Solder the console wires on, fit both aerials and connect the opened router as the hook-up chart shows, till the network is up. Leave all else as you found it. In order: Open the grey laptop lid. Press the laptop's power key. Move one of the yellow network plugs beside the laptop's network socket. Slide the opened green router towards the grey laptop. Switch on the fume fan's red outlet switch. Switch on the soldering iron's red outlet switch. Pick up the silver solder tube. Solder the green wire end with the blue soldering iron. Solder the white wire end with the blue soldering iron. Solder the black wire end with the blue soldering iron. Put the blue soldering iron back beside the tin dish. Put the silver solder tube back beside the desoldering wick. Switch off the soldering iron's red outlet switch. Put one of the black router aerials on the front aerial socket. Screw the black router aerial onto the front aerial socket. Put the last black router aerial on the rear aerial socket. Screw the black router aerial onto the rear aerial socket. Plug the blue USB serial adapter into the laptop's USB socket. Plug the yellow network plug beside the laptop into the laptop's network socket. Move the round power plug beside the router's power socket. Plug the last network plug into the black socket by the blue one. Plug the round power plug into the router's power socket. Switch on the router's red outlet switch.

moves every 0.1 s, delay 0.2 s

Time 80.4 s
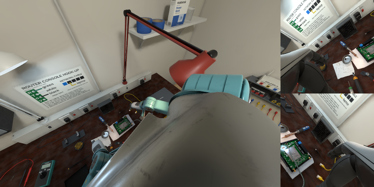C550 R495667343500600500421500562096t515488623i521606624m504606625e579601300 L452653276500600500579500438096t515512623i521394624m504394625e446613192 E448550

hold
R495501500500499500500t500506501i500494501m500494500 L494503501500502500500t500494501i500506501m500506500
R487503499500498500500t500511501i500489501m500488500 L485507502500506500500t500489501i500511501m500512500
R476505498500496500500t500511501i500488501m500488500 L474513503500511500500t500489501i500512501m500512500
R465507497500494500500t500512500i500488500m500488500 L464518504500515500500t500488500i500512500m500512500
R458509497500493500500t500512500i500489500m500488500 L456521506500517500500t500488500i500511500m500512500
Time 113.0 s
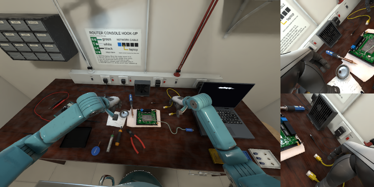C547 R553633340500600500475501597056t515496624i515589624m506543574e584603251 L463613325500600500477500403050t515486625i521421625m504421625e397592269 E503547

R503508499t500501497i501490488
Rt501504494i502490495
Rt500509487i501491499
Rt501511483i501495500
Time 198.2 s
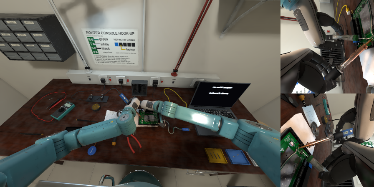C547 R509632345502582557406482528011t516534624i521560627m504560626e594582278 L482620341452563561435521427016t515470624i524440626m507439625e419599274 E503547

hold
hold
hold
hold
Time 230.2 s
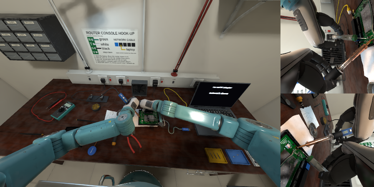C547 R508630344502582557406482528011t516534624i521560627m504560626e594582279 L481618340452563561435521427016t515470624i524440626m507439625e418598274 E503547

hold
hold
hold
hold
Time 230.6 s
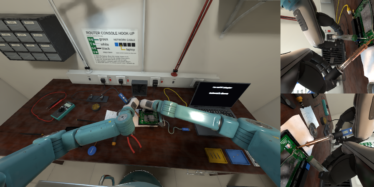C547 R508630344502582557406482528011t516534624i521560627m504560626e594582279 L481618340452563561435521427016t515470624i524440626m507439625e418598274 E503547

hold
hold
hold
hold
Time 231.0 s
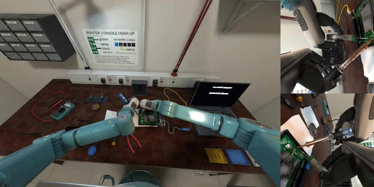C547 R508630344502582557406482528011t516534624i521560627m504560626e594582279 L481618340452563561435521427016t515470624i524440626m507439625e418598274 E503547

hold
hold
hold
hold
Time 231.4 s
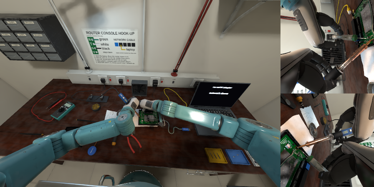C547 R508630344502582557406482528011t516534624i521560627m504560626e594582279 L481618340452563561435521427016t515470624i524440626m507439625e418598274 E503547

hold
hold
hold
hold
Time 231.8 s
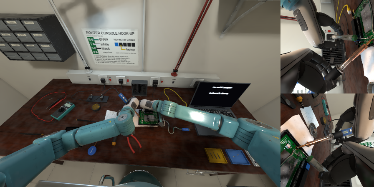C547 R508630344502582557406482528011t516534624i521560627m504560626e594582279 L481618340452563561435521427016t515470624i524440626m507439625e418598274 E503547

hold
hold
hold
hold
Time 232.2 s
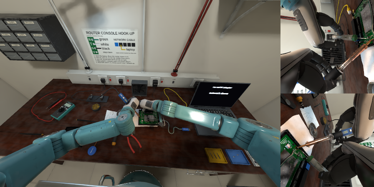C547 R508630344502582557406482528011t516534624i521560627m504560626e594582279 L481618340452563561435521427016t515470624i524440626m507439625e418598274 E503547

hold
hold
hold
hold
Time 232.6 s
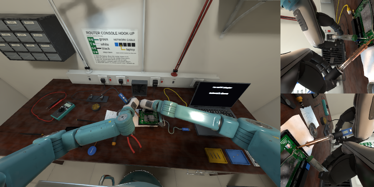C547 R508630344502582557406482528011t516534624i521560627m504560626e594582279 L481618340452563561435521427016t515470624i524440626m507439625e418598274 E503547

hold
hold
hold
hold
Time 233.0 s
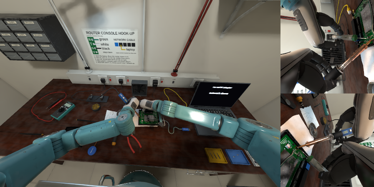C547 R508630344502582557406482528011t516534624i521560627m504560626e594582279 L481618340452563561435521427016t515470624i524440626m507439625e418598274 E503547

hold
hold
hold
hold
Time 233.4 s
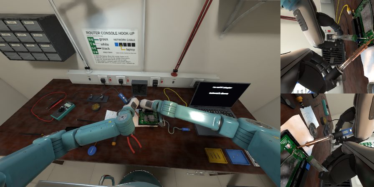C547 R508630344502582557406482528011t516534624i521560627m504560626e594582279 L481618340452563561435521427016t515470624i524440626m507439625e418598274 E503547

hold
hold
hold
hold
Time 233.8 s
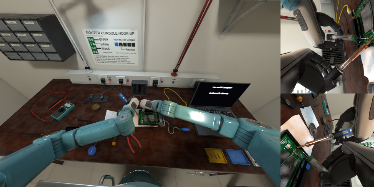C547 R508630344502582557406482528011t516534624i521560627m504560626e594582279 L481618340452563561435521427016t515470624i524440626m507439625e418598274 E503547

hold
hold
hold
R503495500 L500493500
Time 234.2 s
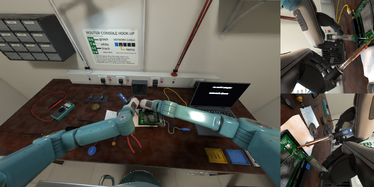C547 R508630344502582557406482528011t516534624i521560627m504560626e594582279 L481618340452563561435521427016t515470624i524440626m507439625e418598274 E503547

R506490499 L499487501498501500500
R508487499 L498490506494505498500
R508487500 L497498511489509497500
R508489500 L496504514485512496500
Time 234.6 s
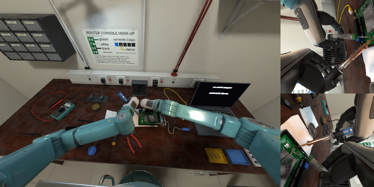C547 R510627344502582557406482528011t516534624i521560627m504560626e597579279 L481615341453565560434520428016t515470624i524440626m507439625e416597276 E503547

R507490500 L496507516484513496500
R505494500 L496508517484514495500
L497509517483514495500
L496509517483514495500
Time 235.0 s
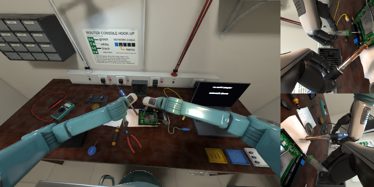C547 R513622344502582557406482528011t516534624i521560627m504560626e600577279 L480618346467579552423509437016t515470624i524440626m507439625e409590280 E503547

L496509517483514495500
L496509517483514495500
L496509517483514495500
L497509517484513495500
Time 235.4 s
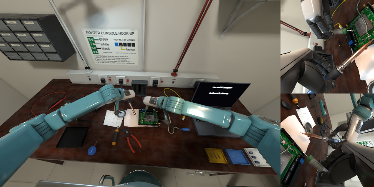C547 R513622344502582557406482528011t516534624i521560627m504560626e600577279 L478622353482591536412501453016t515470624i524440626m507438625e407581286 E503547

L497510517484513495500
L498512517483514495500
R500499500 L498514517484514495500
L499519513488511496500
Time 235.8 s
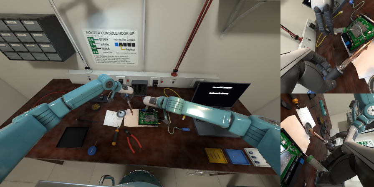C547 R513622344502582557406482528011t516534624i521560627m504560626e600577279 L477627360494599515404499471016t515470624i524440626m507439625e414576293 E503547

L499524508493506498500
L499526503497503499500
L499525500
L499519500500500501500
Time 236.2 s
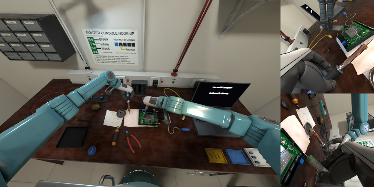C547 R513622344502582557406482528011t516534624i521560627m504560626e600577279 L477635364500600500401501484016t515470624i524440626m507439625e429575298 E503547

L499513500
L500509500
L500508500
L500505500
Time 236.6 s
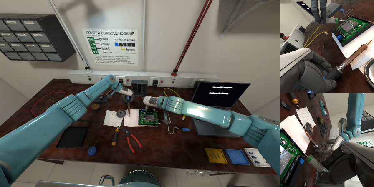C547 R513622344502582557406482528011t516534624i521560627m504560626e600577279 L477643364500600500401500485016t515470624i524440626m507439625e434576298 E503547

hold
L500500500
hold
hold
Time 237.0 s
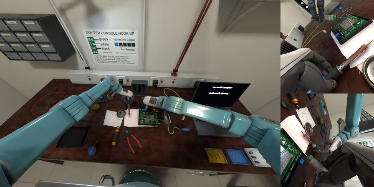C547 R513622344502582557406482528011t516534624i521560627m504560626e600577279 L477645364500600500401500485016t515470624i524440626m507439625e435576298 E503547

hold
Lt504477492i498512496m499511495
Lt501490497i499505498m500505498
Lt500501500i500499500m500499500
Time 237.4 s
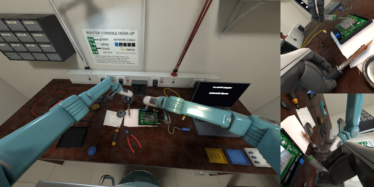C547 R513622344502582557406482528011t516534624i521560627m504560626e600577279 L477645364500600500401500485016t515470624i524440626m507439625e435576299 E503547

Lt499501500
Lt499501500i500498500m500498500
Lt500501500i500498500m500498500
Lt500504500i500495500m500495500
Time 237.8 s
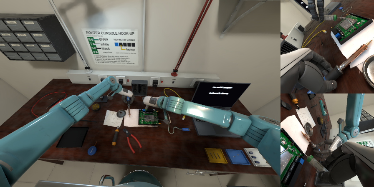C547 R513622344502582557406482528011t516534624i521560627m504560626e600577279 L477645364500600500401500485020t515473624i524438626m507437625e435576299 E503547

Lt500510500i500488500m500490500
Lt500510500i500487499m500489500
Lt500507500i499491499
hold
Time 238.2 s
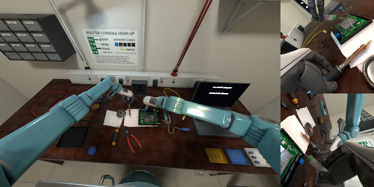C547 R513622344502582557406482528011t516534624i521560627m504560626e600577279 L477644364500600500401500485034t515478624i524430626m507430625e435576299 E503547

hold
hold
L500493500
L500484500
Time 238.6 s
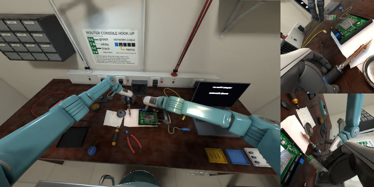C547 R513622344502582557406482528011t516534624i521560627m504560626e600577279 L477644364500600500401500485044t515483624i523424625m507424625e435576299 E503547

L500476500
L500471500
L500473500
L500479500
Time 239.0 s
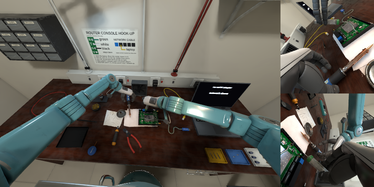C547 R513622344501582557406482528011t516534624i521560627m504560626e600577279 L477637364500600500401500485044t515483624i523424625m507424625e429574298 E503547

L500488500
Le496496502
hold
R500500500
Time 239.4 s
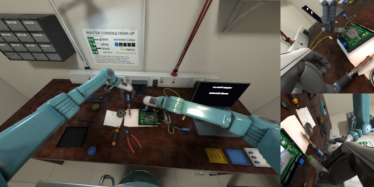C547 R513622344502582557406482528011t516534624i521560627m504560626e600577279 L477630364500600500401500485045t515483624i523424625m507424625e426573299 E503547

hold
hold
Lt504497501i501496501m500499500
Lt528485499i501484500m500488502
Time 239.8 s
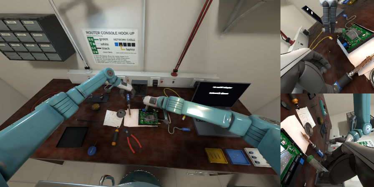C547 R513622344502582557406482528011t516534624i521560627m504560626e600577279 L477629364500600500401500485045t515483624i523424625m507424625e425572299 E503547

Lt548463487i502459491m499466501
Lt549443469i502444477m498443491
Lt523433456i502454476m498443482
Lt496444459i501475484m498462481
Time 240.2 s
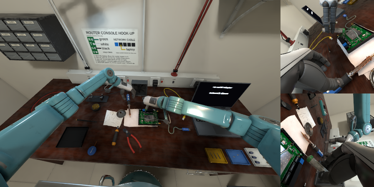C547 R513622344502582557406482528011t516534624i521560627m504560626e600577279 L477629364500600500401500485048t552462620i525397622m507402628e426572299 E503547

Lt485466476i500491492
Lt489487491i500498498m499497497
Lt496503506i501505504m500525514
Lt492511514i502516512m500579511
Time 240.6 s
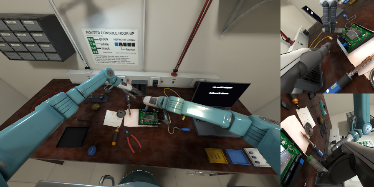C547 R513622344502582557406482528011t516534624i521560627m504560626e600577279 L477629364500600500401500485027t561399575i526360602m504354609e425572299 E503547

Lt484518517i503519514m501602471
Lt478518513i502518511m501578445
Lt482513506i501510505m501532448
Lt491508504
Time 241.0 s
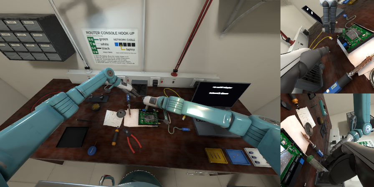C547 R513622344502582557406482528011t516534624i521560627m504560626e600577279 L477629364500600500401500485000t548411591i528380618m505447607e425572299 E503547

Lt496502500i500500499m500500493
Lt499502500i500501500m500499494
Lt499502499i501499499
Lt500502500i501497498
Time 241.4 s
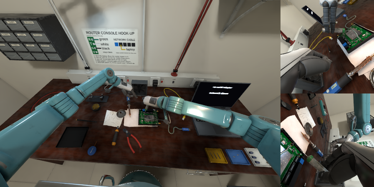C547 R513622344502582557406482528011t516534624i521560627m504560626e600577279 L477629364500600500401500485000t534420595i528391623m505461568e425572299 E503547

Lt499501500i501496498
R500500496498500500500 L496500502501496499500
R501501487493499500500 L488501506502489498500
R501501475488498500500 L480502509503481497500
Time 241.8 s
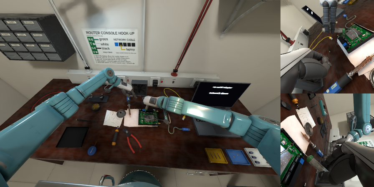C547 R513622344502582557406482528011t516534624i521560627m504560626e600576279 L477629364500600500401500484000t533422594i529394624m505460564e425573298 E503547

R502501465483497499500 L473503512505474497500
R503503456478495499500 L469504513506470497500
R504503452476494499500 L468503514506469496500
R505504452476490498500 L468503515506469495500
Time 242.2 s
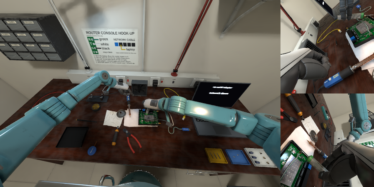C547 R514623332501592540404489527011t516534624i521560627m504560626e604571279 L468630368503600506411505455000t533422594i529394624m505460564e412576292 E503547

R507505456478483497500 L469503515506469495500
R508505463482476497500 L469504514506469496500
R509504473488471498500 L469504514505468496500
R509503481493469499500 L469503515506468496500
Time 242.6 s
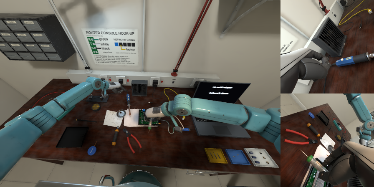C547 R517625311500600509401499511011t516534624i521560627m504560626e606565280 L454632375504599516440515421000t533422594i529394624m505460564e404580285 E503547

R509502489496468499500 L469503515506468496500
R509502493498467499500 L469504516506468496500
R509502495499468500500 L469505517505468497500
R509503495499468500500e485499511 L473507519505472497500
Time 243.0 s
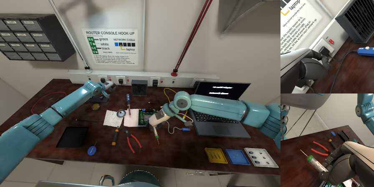C547 R521626303500600500406500466011t516534624i521560627m504560626e603565283 L441633381501597525482525405000t533422594i529394624m505460564e406586281 E503547

R509503495500468500500e483498512 L482509524504480498500
R509503496500468500500e483498511 L491511526502489500500
R510503496500468500500 L498509524
R509502496500468499500 L501507519
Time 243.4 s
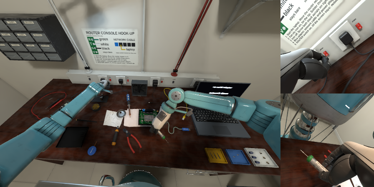C547 R524628301500600500431500427011t516534624i521560627m504560626e597564287 L431636391495595530516531406000t533422594i529394624m505460564e416588285 E503547

R509502495500468499500 L502504514500499500500
R509503495500468500500 L501502510
R509503495500468500500e484496509 L501502509
R509503495500468499500 L501501507i500496498
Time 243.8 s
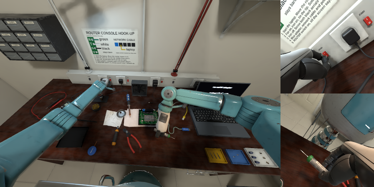C547 R528629299500600500472500404011t516534624i521560627m504560626e590565291 L431638398494595530519531407000t533422594i529394624m505460564e424584291 E503547

R509502496500468499500 L501500504i500495497
R509502495500468500500 L500500501i501494496
R509502495500469500500 Li501493496
R509503495500469500500e491495505 L500498497i501493495
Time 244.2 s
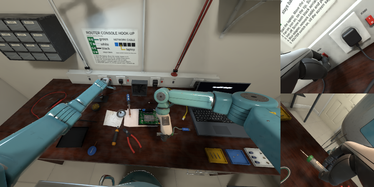C547 R532630297500600500519500402011t516534624i521560627m504560626e584563294 L431639400494595530519531407000t533422595i528396625m505460564e427582293 E503547

R509503496500468500500e491488507 L499497489i501495496
R509502495500468500500e491484507 L499494479i501492495
R509502495500469500500e493487505 L498493470i501497498
R508502495500472500500e494490504 L500491466499502500500i500499501e466513473
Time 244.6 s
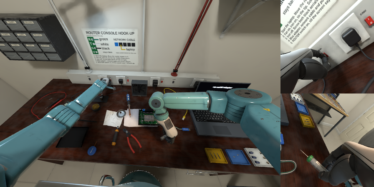C547 R536631295500600500561500421011t516534624i521560627m504560626e581559296 L431638397494595531519531407000t533422595i529391620m505460564e421586288 E503547

R507502496500478500500e494488505 L502491465497503500500i500501502
R504501498500485500500e494488505 L505489463495505500500i500502502
Re496493503 L508486458494507500500
L509483454493508500500
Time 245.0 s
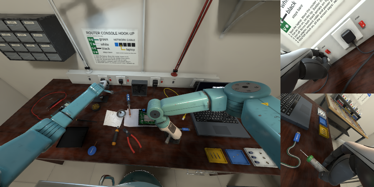C547 R540632294500600500586500449011t516534624i521560627m504560626e579554298 L431634383495596529516529406000t533422595i529389620m505460564e407591278 E503547

R501500500500500499500 L509483452493508500500
R501500500 L510483453493509500500
L510483453492509500500
L510483453492509500500
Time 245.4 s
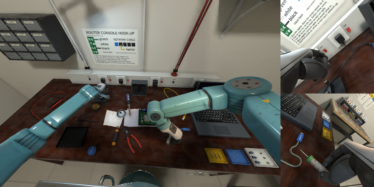C547 R540632293500600500588499452011t516534624i521560627m504560626e578553298 L435626364497598522505522403000t533422595i529390621m505460564e395589268 E503547

L510483452492509500500e477484486
L510483452492508500500e478483487
L510483453492508500500
L510484455493508500500
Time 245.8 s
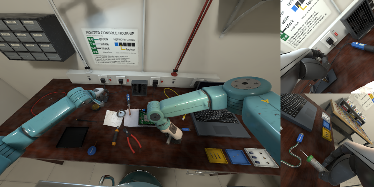C547 R540632293500600500588499452011t516534624i521560627m504560626e578553298 L440619343499599512492512401000t533422595i529390621m505460564e385583261 E503547

L509485458493508500500
L507487464494507500500
L505491474495505500500
L504495484
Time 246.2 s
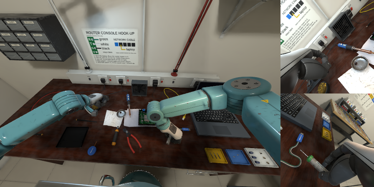C547 R540632293500600500588499452011t516534624i521560627m504560626e578553298 L444613325500600504481503402000t533422595i529390621m505460564e380578257 E503547

L502498493498501500500
hold
hold
hold
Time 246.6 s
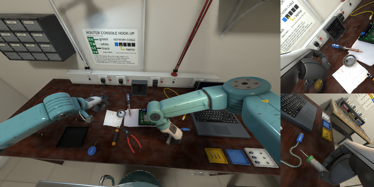C547 R540632293500600500588499452011t516534624i521560627m504560626e578553298 L445610319500600500478500403000t533422595i529390621m505460564e379576256 E503547

hold
hold
hold
hold
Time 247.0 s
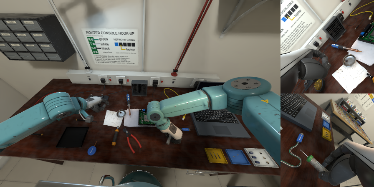C547 R540632293501600500588499452011t516534624i521560627m504560626e578553298 L445610319500600500478500403000t533422595i529390621m505460564e379576256 E503547

hold
hold
hold
hold
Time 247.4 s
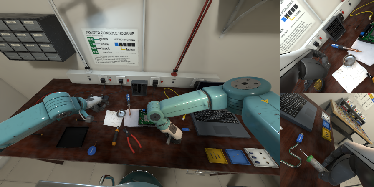C547 R540632293500600500588499452011t516534624i521560627m504560626e578553298 L445610319500600500478500403000t533422595i529390621m505460564e379576256 E503547

hold
hold
hold
hold
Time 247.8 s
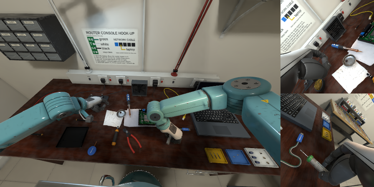C547 R540632293500600500588499452011t516534624i521560627m504560626e578553298 L445610319500600500478500403000t533422595i529390621m505460564e379577256 E503547

hold
B499506506
B498516519
B496529535
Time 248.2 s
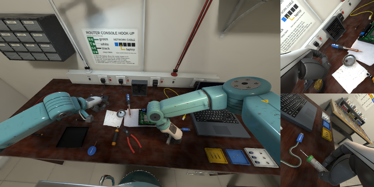C547 R540632294500600500588499452011t516534624i521560627m504560626e577553298 L445610319500600500478500402000t533422595i529390621m505460564e378577256 E503547

L496500500500500499500 B494540549
B492548559
L499500499 B491553565
B491556568
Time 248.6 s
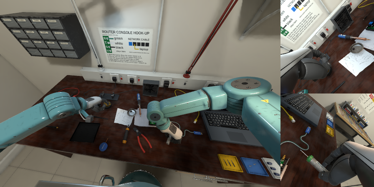C547 R529631294500600499589499454011t516534624i521560627m504560626e562553301 L433610316500600500480500402000t533422595i529390621m505460564e365575249 E503547

B491555567
B491550561
B493543552
B495533541
